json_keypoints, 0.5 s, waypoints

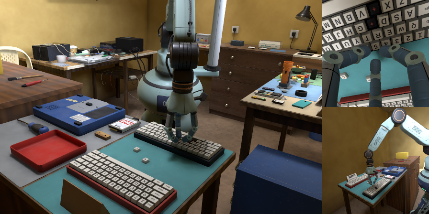R 501 -18 880, 0 0 -100, 100 6 0, 16, tips 0 -17 147, 14 8 146, -13 8 146. Base. Camera 1238 -121 1257, -93 5 -35, 5 100 3
{"arm": {"points": [500.7, -18.6, 1000.2, 482.7, -19.3, 880.2, 518.7, -17.0, 880.2], "thumb": [0.0, -17.1, 146.5], "index": [13.6, 7.8, 146.3], "middle": [-13.2, 7.9, 146.3]}, "base": [0.0, 0.0, 0.000]}

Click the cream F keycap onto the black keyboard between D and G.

{"arm": {"points": [548.5, -122.2, 993.2, 527.1, -122.6, 873.2, 569.7, -121.8, 873.2], "thumb": [0.0, -19.7, 146.9], "index": [17.0, 10.0, 147.0], "middle": [-16.7, 10.1, 146.9]}, "base": [-0.1, 0.0, 0.000]}
